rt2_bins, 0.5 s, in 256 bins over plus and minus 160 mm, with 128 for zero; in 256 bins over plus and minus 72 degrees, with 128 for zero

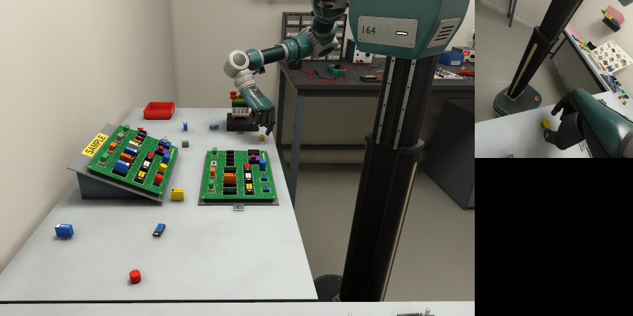R 110 -339 39, 0 1 -100, -9 100 1, 18, tips 15 24 125, 15 69 126, 7 44 74, -10 41 66, -21 39 59. Base. Camera 876 420 456, -59 -68 -44, -76 65 1

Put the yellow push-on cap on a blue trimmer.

0 128 128 115 128 128 128 210 128 128 128 128 128 128 128 128 128 128 128 128 128 128 128 128 128 128
